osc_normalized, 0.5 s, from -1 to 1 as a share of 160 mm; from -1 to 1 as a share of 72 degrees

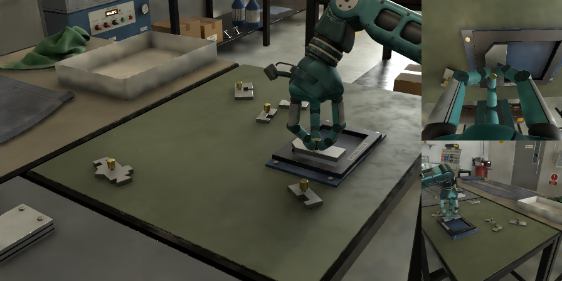R 332 22 910, -1 -4 -100, -49 -87 5, 6, tips 0 -10 151, 11 7 152, -10 6 152. Base. Camera -59 779 1336, 58 -68 -44, -78 -63 -5

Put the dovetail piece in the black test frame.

[0.016, -0.002, -0.043, -0.001, 0.037, -0.007, 0.47, 0.000, 0.000, 0.000, 0.000, 0.000, 0.000, 0.007, 0.006, 0.004, 0.000, 0.000, 0.000]
